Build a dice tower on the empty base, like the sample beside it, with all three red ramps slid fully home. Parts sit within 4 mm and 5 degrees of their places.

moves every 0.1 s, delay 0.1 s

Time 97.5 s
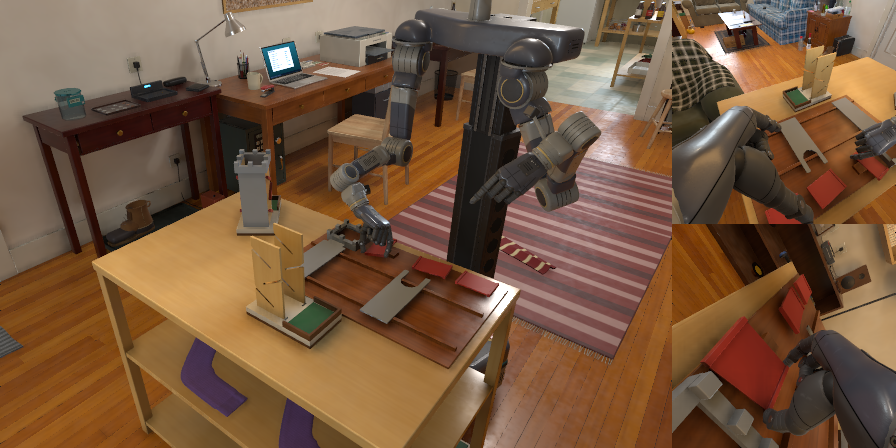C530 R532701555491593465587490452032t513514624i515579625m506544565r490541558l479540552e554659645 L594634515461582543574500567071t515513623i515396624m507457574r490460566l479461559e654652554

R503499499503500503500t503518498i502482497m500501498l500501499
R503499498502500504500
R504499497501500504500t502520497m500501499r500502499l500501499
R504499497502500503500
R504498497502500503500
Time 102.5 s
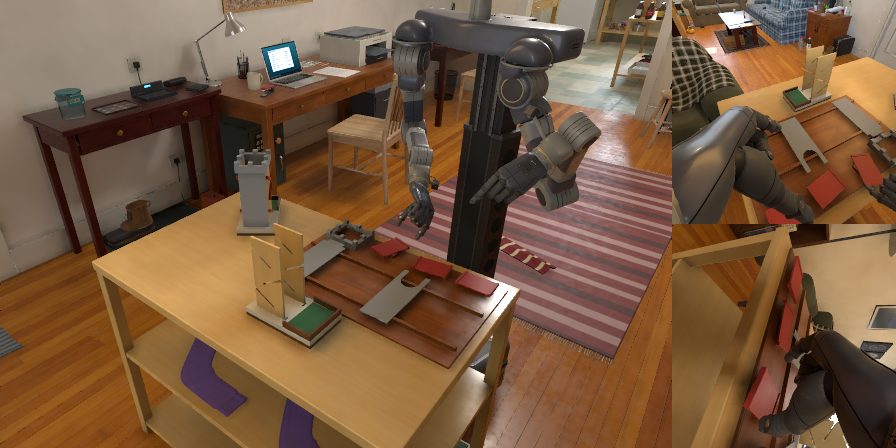C530 R558693571443574465553500415052t515501625i515592625m506543574r490540566l479539559e574657687 L594634515461582543574500567071t515513623i515396624m507457574r490460566l479461559e654652554

hold
R497510499
R494520497
R493522496499500501500
R494519497
R497511499
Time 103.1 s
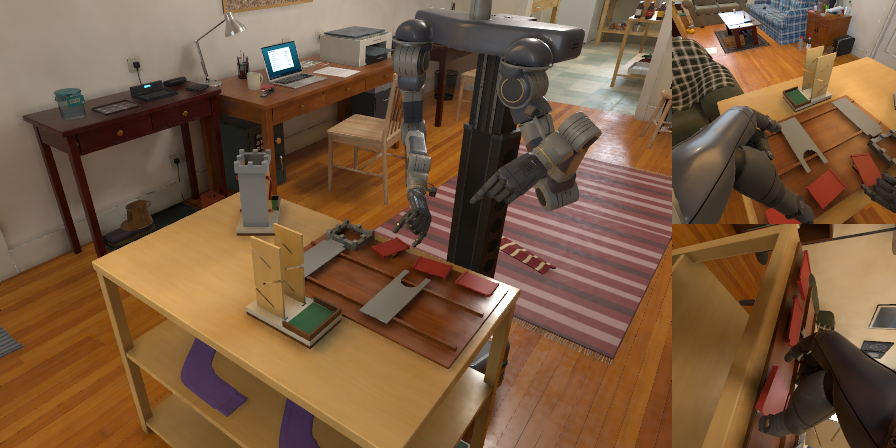C530 R555700569443574464553500415052t515501625i515592625m506543574r490540566l479539559e574658685 L594634515461582543574500567071t515513623i515396624m507457574r490460566l479461559e654652554

hold
hold
Rt500503500i500496500
R500500501i500495500
Rt500503500i500495500
Rt499503500i500495500
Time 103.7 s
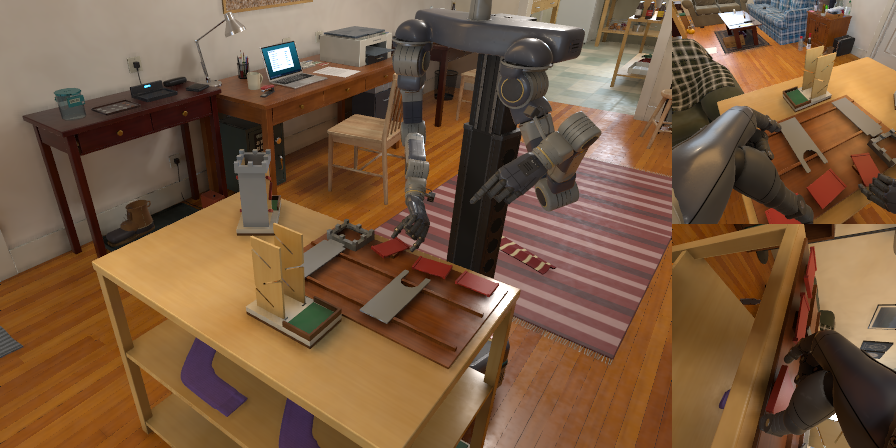C530 R555702569443574464553500415047t515503625i515588625m506543574r490540566l479539559e574658685 L594634515461582543574500567071t515513623i515396624m507457574r490460566l479461559e654652554

Rt499503500i500495500
Rt500503500i500495500
Rt500503500i500495500
Rt500499500i500499500
Rt501507500i501492500m500500499r500500499l500500499
Rt501517499i502484498m500500497r500500497l501500497
Rt501523498i502479497
